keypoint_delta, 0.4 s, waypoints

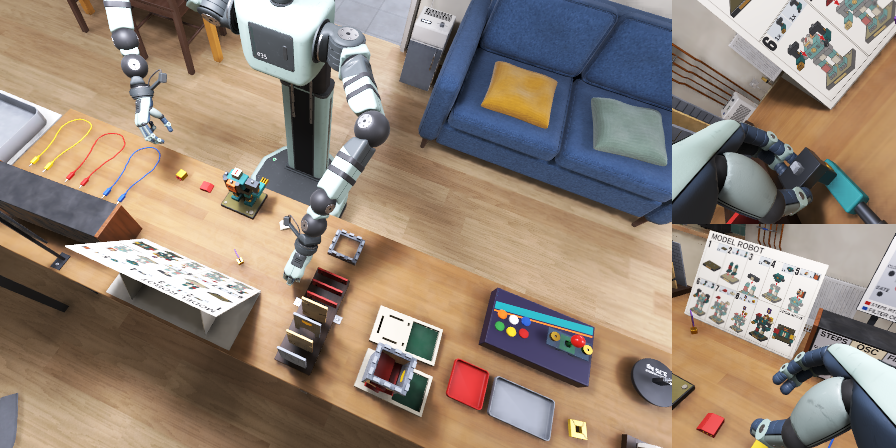R -470 951 767, 53 82 -22, -40 1 -92, 36, tips 13 15 105, 19 64 105, 5 63 106, -8 34 55. L -61 1087 374, -2 100 2, 43 0 90, 18, tips 12 -22 104, 21 -54 106, 5 -53 105, -8 -34 53. Base. Camera 1154, 5 89 45, 100 -6 0

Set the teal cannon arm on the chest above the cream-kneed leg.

R500500500502500504498500496t500500500i500501500m500500500r500500500 L492420510493499489505500515t503474490i497514495m499511496r500500497 B500500500
